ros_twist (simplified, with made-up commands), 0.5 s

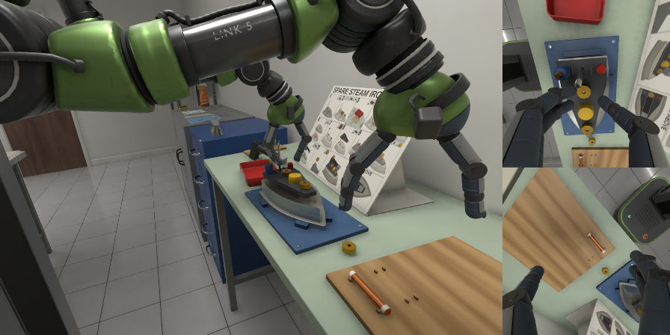R 511 -342 174, 0 0 -100, -77 64 0, 126, tips 0 -72 145, 12 71 147, -12 71 146. L 535 20 127, 0 0 -100, 99 -17 0, 33, tips 0 26 145, 12 -24 147, -12 -24 146. Base. Camera 235 -558 344, 31 89 -35, 93 -35 -8

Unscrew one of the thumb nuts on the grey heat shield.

right_twist: {linear: {x: 0.000, y: 0.000, z: 0.000}, angular: {x: 0.00, y: 0.00, z: 0.00}}
right_gripper: {position: 0.126}
right_thumb: {thumb_x: 0.000, thumb_y: 0.000, thumb_z: 0.000}
right_index: {index_x: 0.000, index_y: 0.000, index_z: 0.000}
right_middle: {middle_x: 0.000, middle_y: 0.000, middle_z: 0.000}
left_twist: {linear: {x: -0.001, y: -0.001, z: -0.010}, angular: {x: 0.01, y: -0.01, z: -0.02}}
left_gripper: {position: 0.033}
left_thumb: {thumb_x: 0.000, thumb_y: 0.000, thumb_z: 0.000}
left_index: {index_x: 0.000, index_y: 0.000, index_z: 0.000}
left_middle: {middle_x: 0.000, middle_y: 0.000, middle_z: 0.000}
cmd_vel: {linear: {x: 0.000, y: 0.000}, angular: {z: 0.000}}
